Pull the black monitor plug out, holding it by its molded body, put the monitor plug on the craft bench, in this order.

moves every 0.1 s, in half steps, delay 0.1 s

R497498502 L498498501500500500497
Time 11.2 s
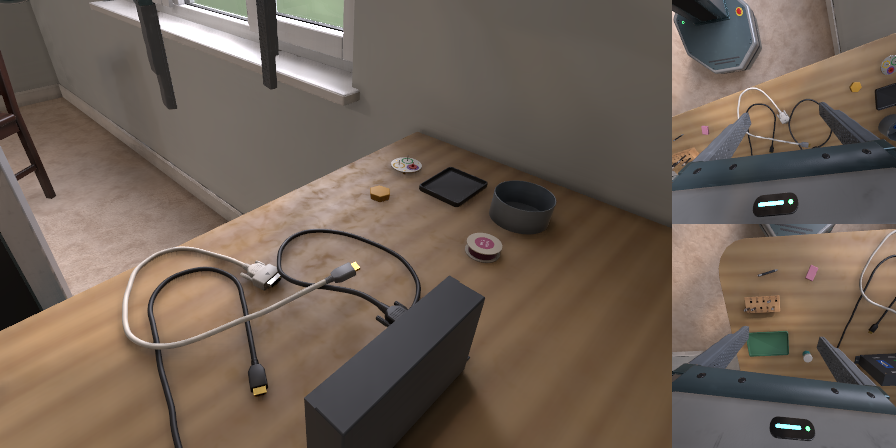C536 R414560285500600500585500553128e329503282 L470552398500600500585500553128e483498480

L505500492
L516506480499498498491
R497498499 L535514455496496498500
L558524431495492496492
L575532413494492494500
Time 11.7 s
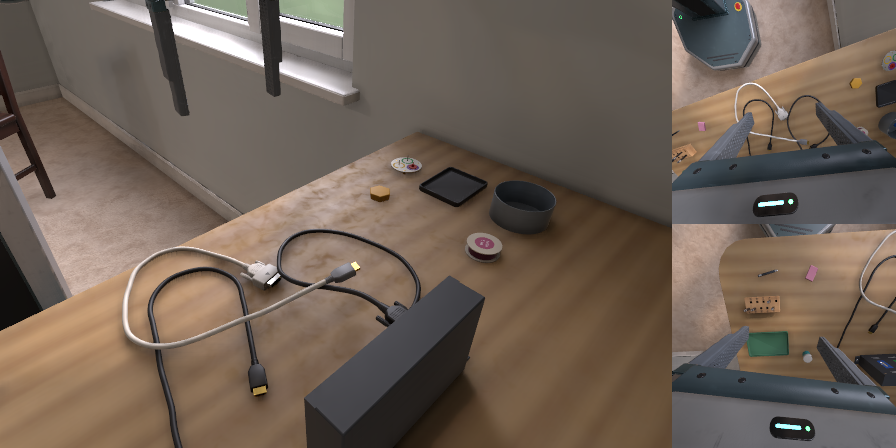C536 R414560285500600500585500553128e329503282 L474554393500600499584500554108e483497478

L582536403493490493492
L587536400491490494500
L587536400490490492491
L587536400490490492500
L589536399490490492491
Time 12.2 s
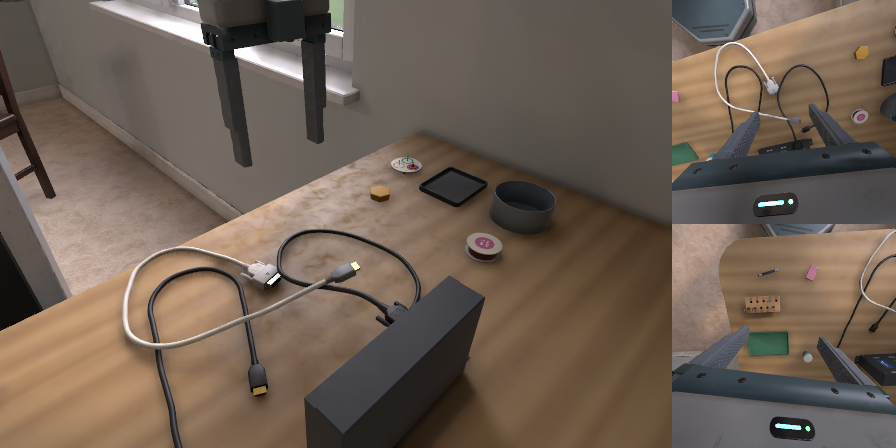C536 R414560284500600500585500553128e329503282 L494563371504600495579500561091e487492460

L588536397490490492500
L587538400492490491492e506498400
L584544402492490491500e504504400
L582552406493492493491e501514396
L576566415491492494500e502530401
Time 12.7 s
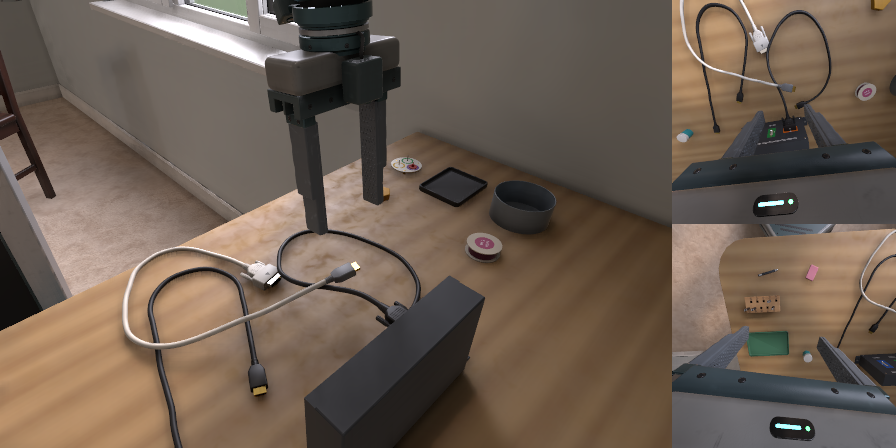C536 R414560284500600500585500553128e329503282 L511571352509599491575500566065e489491443

L568582425493494493496e499538407
L553588442494496494500
L535584458
L521568474
L512552485
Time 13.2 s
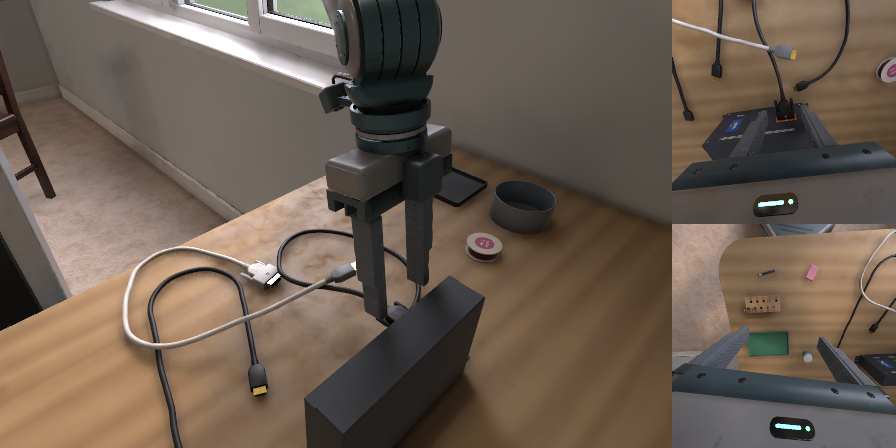C536 R414560284500600500585500553128e329503282 L524589338511599488573500568061e489498425

L505532492
L501516497
hold
hold
hold
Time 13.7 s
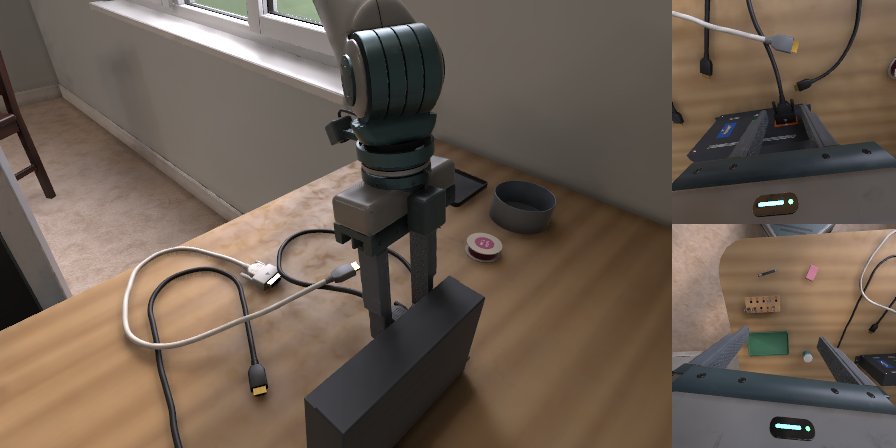C536 R414560284500600500585500553128e329502282 L525595337512599487573500568061e489503422

hold
hold
L496496501
L494494502
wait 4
L502502499500498500494
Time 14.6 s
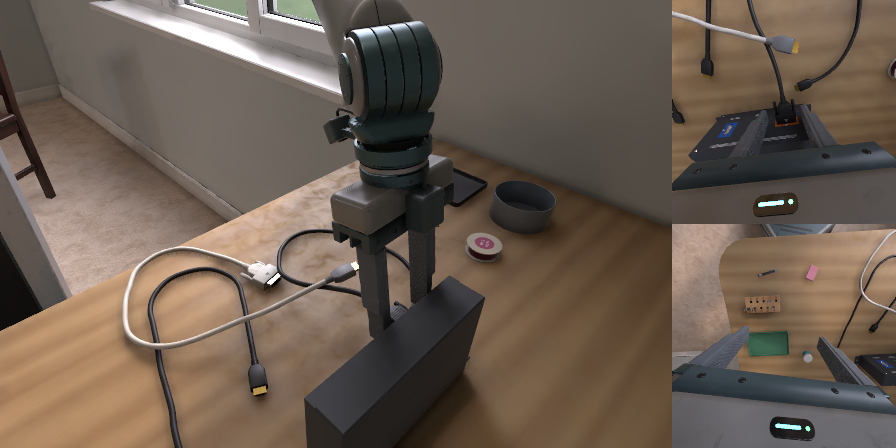C536 R414560284500600500585500553128e329503282 L525594337512598487573500568061e489503423

L503508498500498500488
L505510497
L503508498
hold
hold
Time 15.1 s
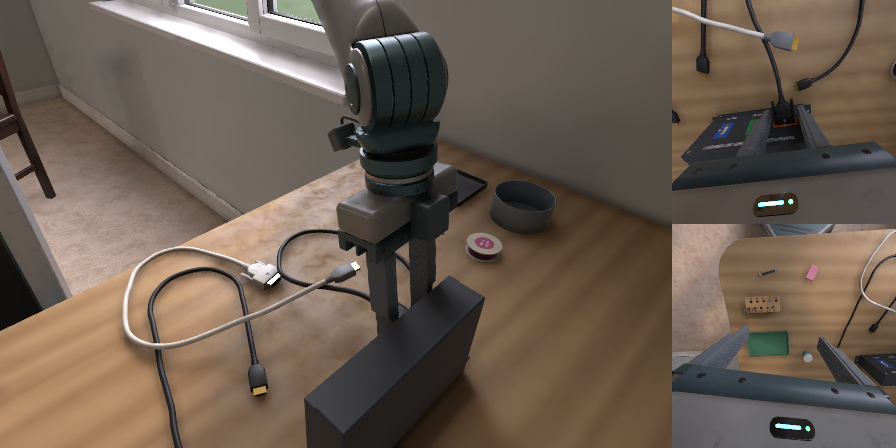C536 R414560284500600500585500553128e329503282 L526596336512599488572500569049e489504421

hold
L497496502500500500470
hold
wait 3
L495496503
L493496507
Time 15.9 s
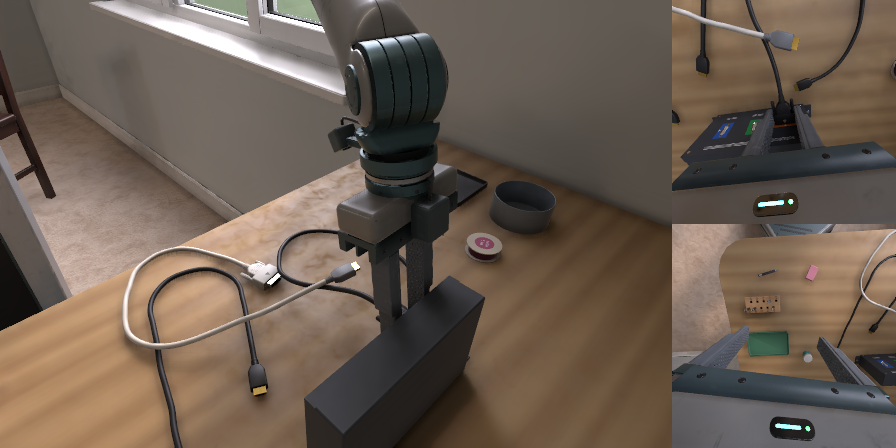C536 R414560284500600500585500553128e329503282 L526597336512599488572500569038e489504421

L488496510
L484496515500500500500
L480496520e501496509
L476496523e500492507
L480496520e500496507
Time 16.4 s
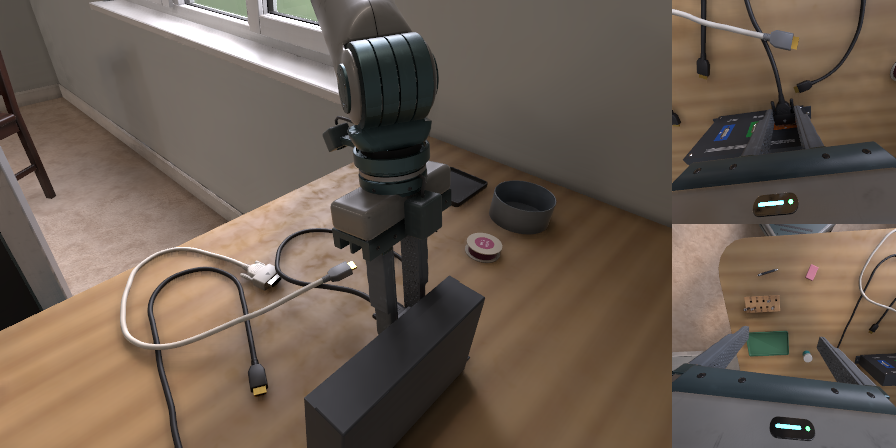C536 R414560284500600500585500553128e329502281 L524597338512598487572500569038e489503424

L488498510
hold
hold
L497496502
R497498502
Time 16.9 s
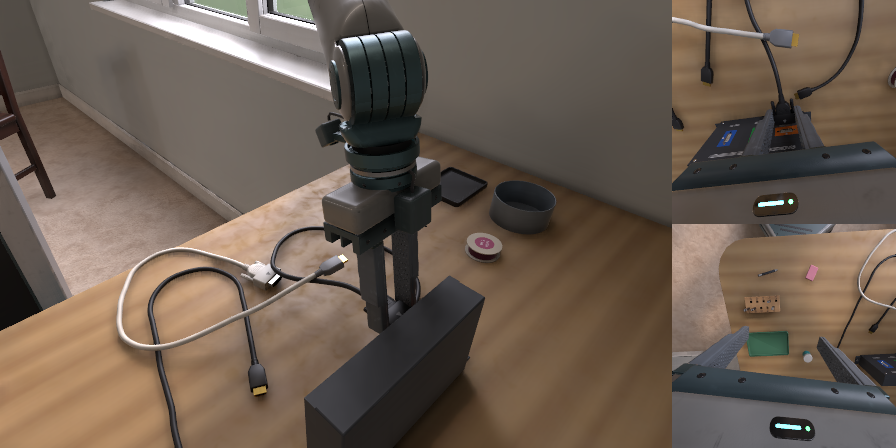C536 R414560284500600500585500553128e329502282 L523597340512598487572500569038e490502426

L497494502
hold
hold
L494508494
L490520488
L485540481
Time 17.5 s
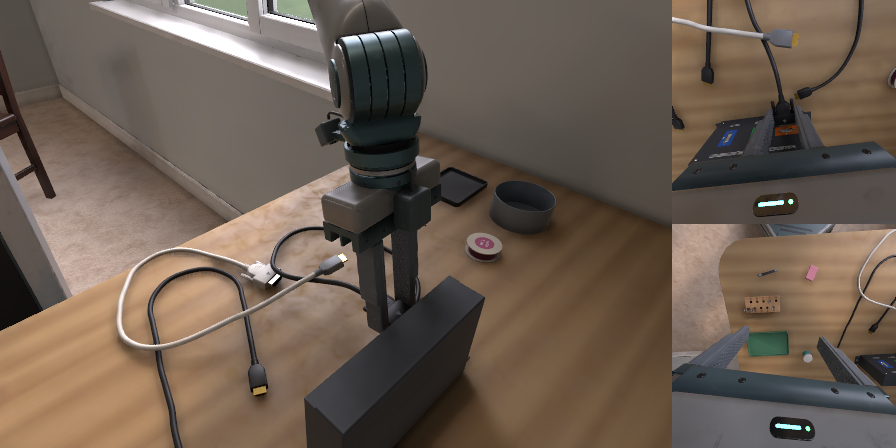C536 R414560285500600500585500553128e329503282 L523597340512598487572500569038e490503426

L483556478
L486560483
L491556489
L493538497e497522481
L496522501e497512485
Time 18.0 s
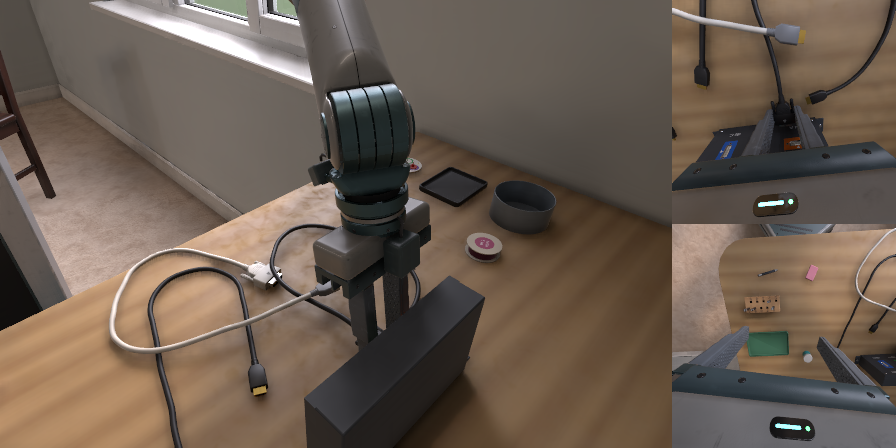C536 R414560284500600500585500553128e329503282 L520608336512599488572500569038e489508420

hold
hold
hold
hold
L498498501500500500515
hold
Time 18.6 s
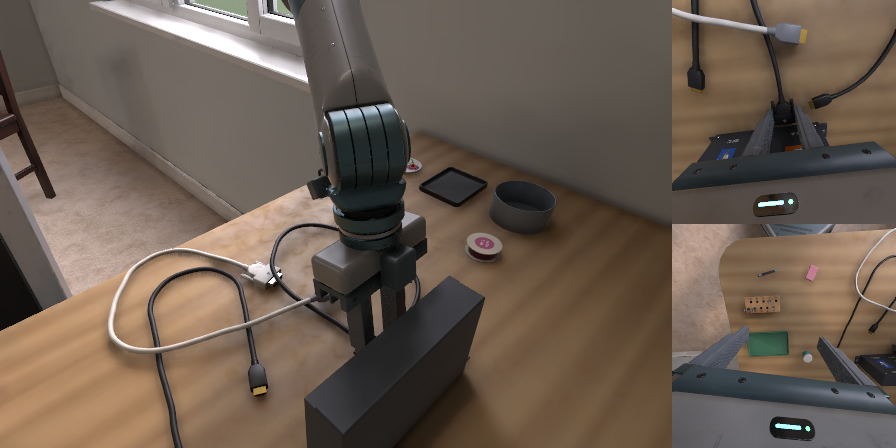C536 R414560285500600500585500553128e329502282 L520611336512598487572500569038e489509419

hold
hold
L497488502
L497468502
L497436502499500498508
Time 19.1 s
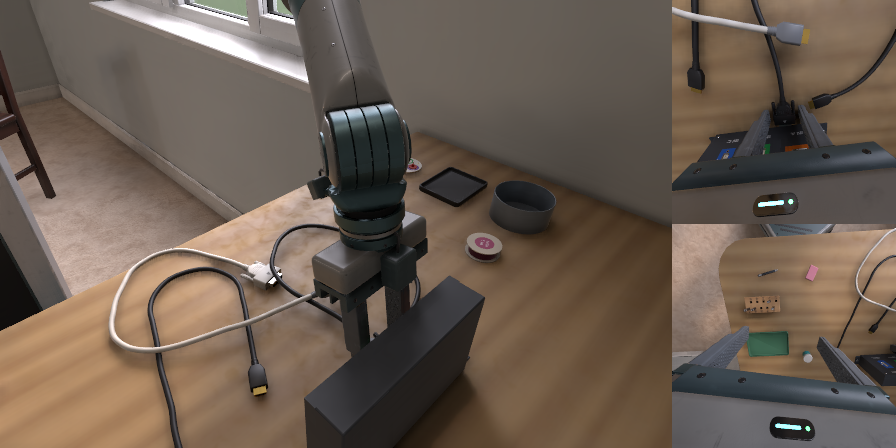C536 R414560285500600500585500553128e329503282 L520611336512599488572500569053e489509419

L495400503e500456514
L490372507500500500521e499444520
L484360513e496436527
L484374515500500500508
L485400514
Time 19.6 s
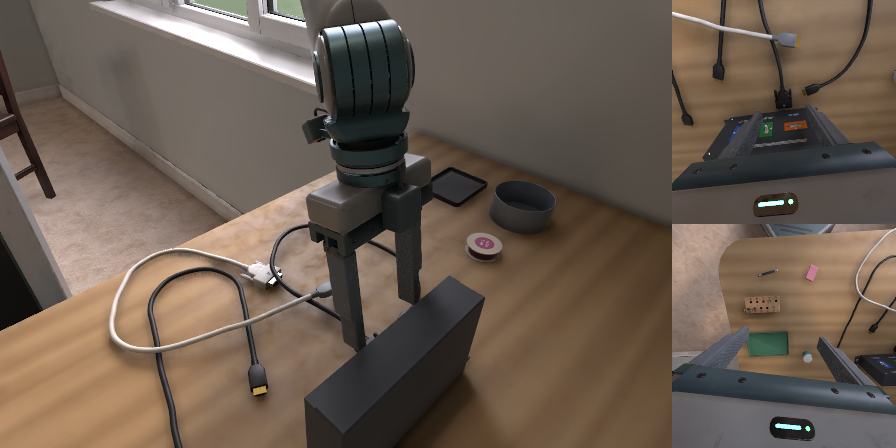C536 R414560285500600500585500553128e329503282 L519591336512598487572500569082e489499425

L489434509
hold
hold
hold
hold
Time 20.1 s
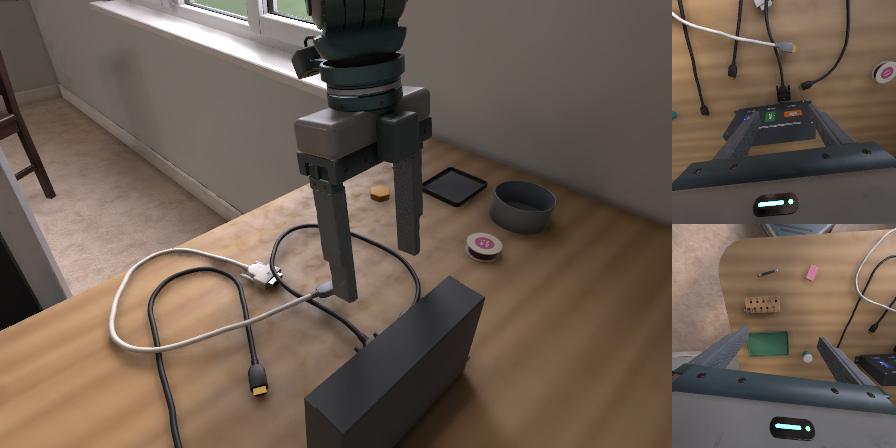C536 R414560285500600500585500553128e329503282 L518578338512598487572500569090e489494429

hold
hold
hold
hold
hold
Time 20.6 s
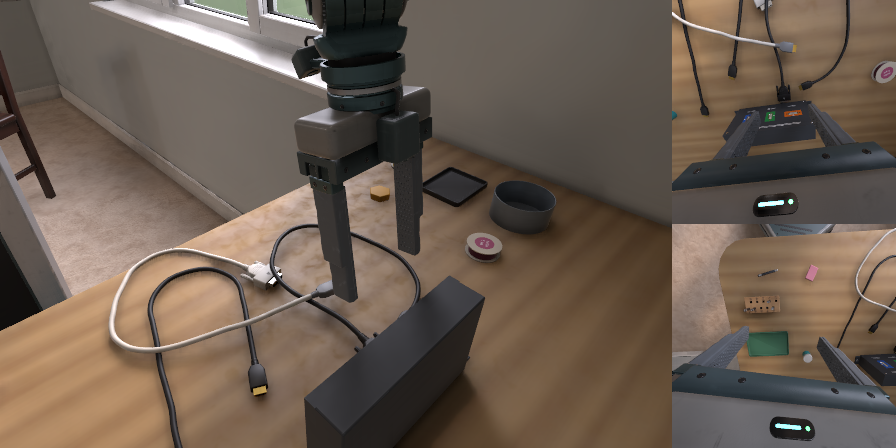C536 R414560285500600500585500553128e329503282 L518578338512598487572500569090e489494429

hold
hold
hold
hold
hold
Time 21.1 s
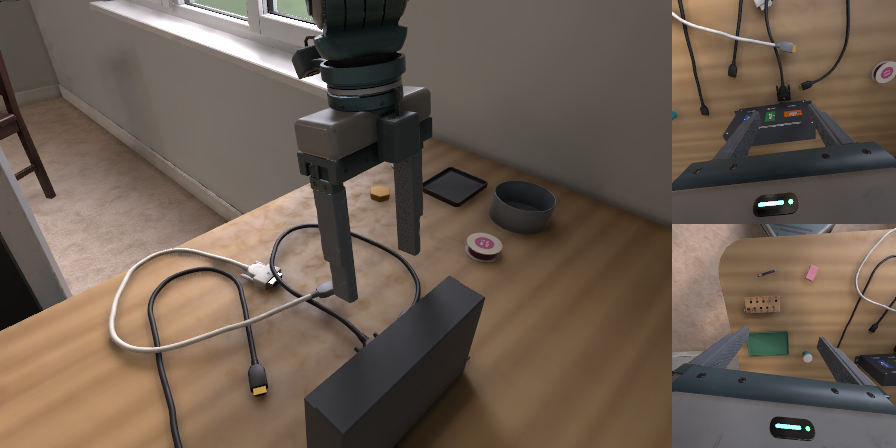C536 R414560285500600500585500553128e329503282 L518578338512598487572500569090e489494429

done
